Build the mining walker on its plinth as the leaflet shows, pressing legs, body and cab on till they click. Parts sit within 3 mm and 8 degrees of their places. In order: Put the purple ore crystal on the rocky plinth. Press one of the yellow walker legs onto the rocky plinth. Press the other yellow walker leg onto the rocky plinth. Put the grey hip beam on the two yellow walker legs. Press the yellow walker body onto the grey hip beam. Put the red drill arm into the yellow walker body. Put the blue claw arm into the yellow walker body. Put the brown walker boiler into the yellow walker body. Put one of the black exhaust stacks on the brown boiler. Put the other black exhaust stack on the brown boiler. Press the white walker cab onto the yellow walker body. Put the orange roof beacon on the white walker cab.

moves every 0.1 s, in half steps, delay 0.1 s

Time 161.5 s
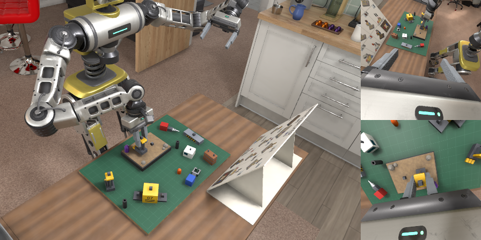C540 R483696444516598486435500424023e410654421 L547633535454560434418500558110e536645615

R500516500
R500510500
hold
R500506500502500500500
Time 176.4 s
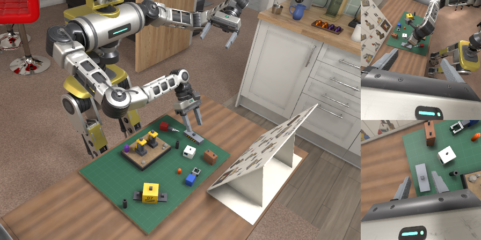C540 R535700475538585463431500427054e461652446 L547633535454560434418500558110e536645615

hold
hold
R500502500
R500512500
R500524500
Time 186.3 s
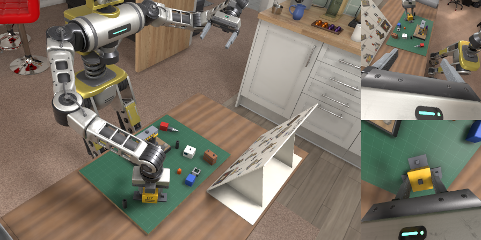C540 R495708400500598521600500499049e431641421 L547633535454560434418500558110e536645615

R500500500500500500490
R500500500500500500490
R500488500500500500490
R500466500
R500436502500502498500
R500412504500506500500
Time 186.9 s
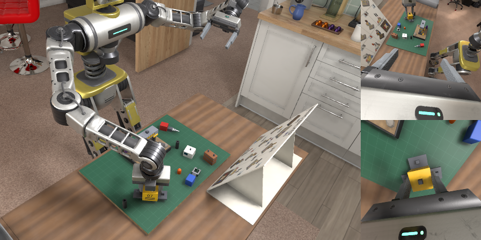C540 R495703400500598521600500499049e431640420 L547633535454560434418500558110e536645615

R500400514500518500500
R498398528502534500500
R494412538502546500500
R496434542500552500500
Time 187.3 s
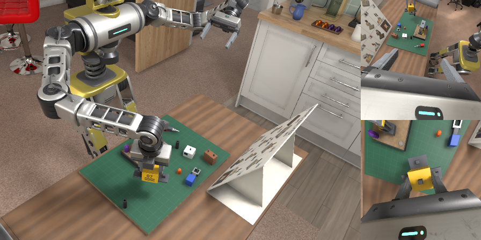C540 R494682404504598520598500480049e425632417 L547633535454559434418500558110e536645615

R496456544500554500500
R496468544502556500500
R496474542502558500500e468488496
R496478542502556500500e476484496
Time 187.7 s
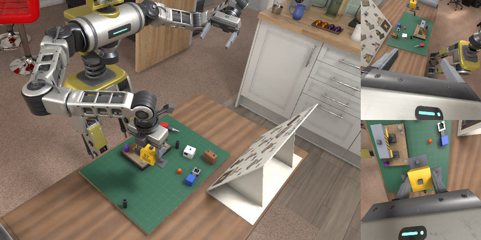C540 R493673414512598517582500442049e417628416 L547633535454559434418500558110e536645615

R496482544502556500500
R494484542500556500500
R494486542500556500500
R494490542502558500500
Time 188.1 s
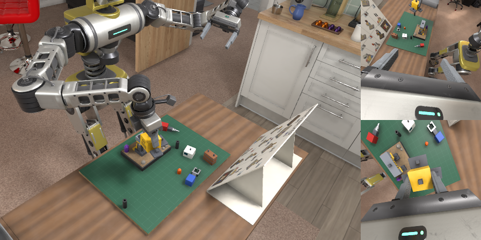C540 R492669423518598510551499414049e411626415 L547633535454560434418500558110e536645615

R496492542502558500500
R494492542500556502500
R494494542500556502500
R494496542500556500500
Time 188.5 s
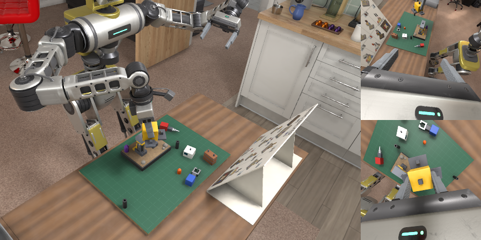C540 R491667433521598502510500401049e410625415 L547633535454560434418500558110e536645615

R492500542502556500500
R492502542502556500500
R492504542500556500500
R492508540500554500500
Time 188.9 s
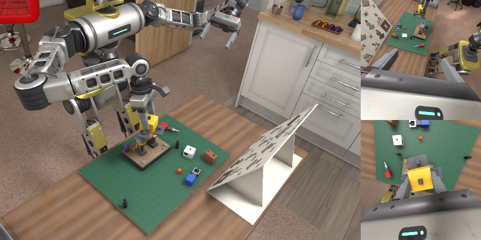C540 R489668442520598494468500405049e413624415 L547633535454560434418500558110e536645615

R494518536500548500500
R494528532500542500500
R496532522500530500500
R498532510502514500500
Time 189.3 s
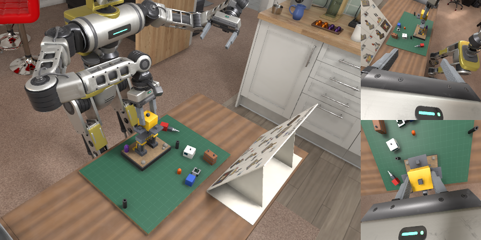C540 R488672450517598487439500421049e419625416 L547633535454560434418500558110e536645615

R498526504502504500500
R500514500500502500500
R500504500
hold
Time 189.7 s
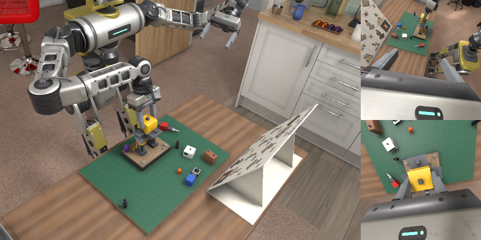C540 R488677450516598487435500424049e420628416 L547633535454560434418500558110e536645615

hold
hold
R500504500
R500510500
R500512500
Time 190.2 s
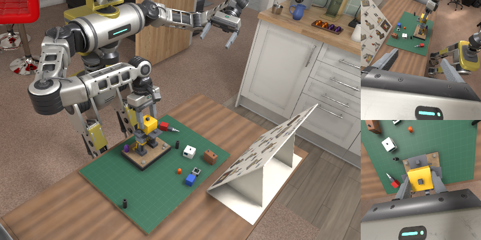C540 R488678450516598486435500424049e420628416 L547633535454560434418500558110e536645615

R500510500e496498498
R500508500
R502508500
R500514500
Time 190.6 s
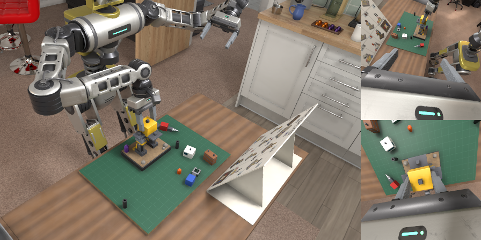C540 R488680450516598487435500424049e420628416 L547633535454560434418500558110e536645615

R500516500
R500510500
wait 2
R500514498
R502522498
